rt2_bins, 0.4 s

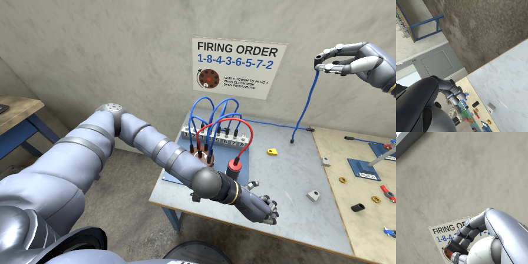R 596 -198 466, 19 93 -32, 93 -7 36, 11, tips 14 34 124, 24 60 126, 6 60 125, -10 43 56, -22 42 51. L 336 -135 159, 67 -60 -43, 73 61 29, 65, tips 15 -6 124, 23 -86 125, 6 -86 125, -10 -41 66, -21 -39 59. Base. Camera 127 19 638, 65 16 -74, 24 -97 0

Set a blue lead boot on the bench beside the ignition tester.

0 88 109 140 139 117 152 255 128 128 128 128 128 128 128 128 128 128 128 128 128 128 128 131 131 128 131 131 116 84 128 128 128 128 128 128 128 128 128 128 128 128 128 128 128 128 128 128
